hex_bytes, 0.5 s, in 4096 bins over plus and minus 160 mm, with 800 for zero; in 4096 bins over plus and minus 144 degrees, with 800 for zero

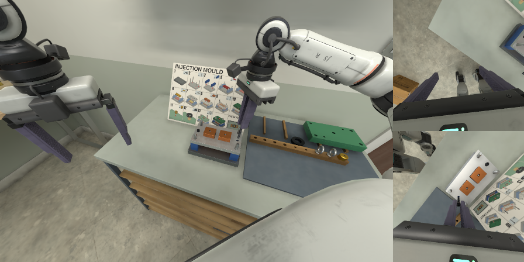R 167 311 355, 0 100 0, -22 0 97, 12. L -250 265 209, 0 100 0, 92 0 40, 128. Base. Camera 488, 0 70 71, 100 0 0

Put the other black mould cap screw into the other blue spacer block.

8007FE97C800806800FFF800800800800800800000800800800
